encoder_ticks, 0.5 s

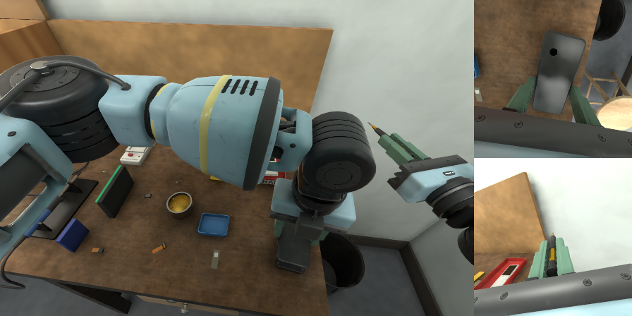R joints 90 72 -71 130 -23 -37 -82, 586 -247 145, 94 34 0, 34 -94 -1, 12. L joints 132 2 -95 98 95 -85 89, 420 -74 42, 1 0 -100, -12 -99 0, 55. Torso joints 268. Base. Head 8 45. Camera 236 11 411, 70 10 -71, 14 -99 0
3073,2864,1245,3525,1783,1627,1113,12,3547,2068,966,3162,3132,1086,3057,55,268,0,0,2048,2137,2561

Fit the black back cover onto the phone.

3073,2864,1245,3524,1783,1626,1113,0,3528,2073,951,3174,3112,1100,3060,66,268,0,0,2048,2137,2561
